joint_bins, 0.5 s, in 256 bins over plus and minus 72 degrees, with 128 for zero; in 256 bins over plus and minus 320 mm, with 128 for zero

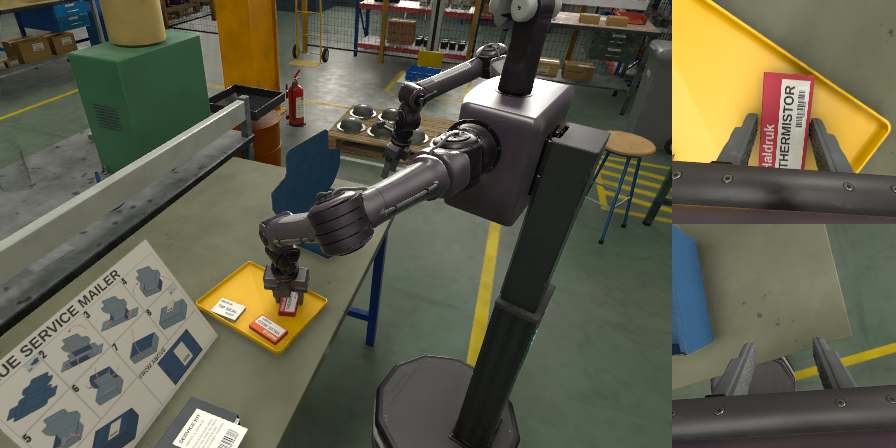R joints 100 54 -116 116 -65 -13 -34, 460 -218 998, 22 1 -98, 5 -100 0, 56. L joints 80 80 -115 101 -46 0 -130, 397 382 880, 11 -20 -97, -85 -52 0, 51. Torso joints 839. Base. Camera -204 1014 1742, 48 -66 -58, -80 -60 3

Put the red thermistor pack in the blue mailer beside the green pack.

128 128 128 128 128 128 128 129 128 128 128 128 128 127 128 105 128 128 128 128
